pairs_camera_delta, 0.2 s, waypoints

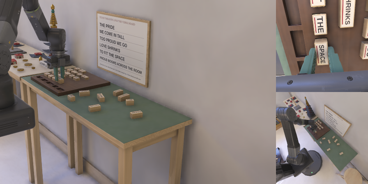R -415 -74 1771, -3 94 34, 76 -20 62, 23. Base. Camera 1324, 3 -94 -34

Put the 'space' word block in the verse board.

position x=+0 y=+4 z=+1 grip=-13 | base forward=+0 left=+0 turn_left=+0.0
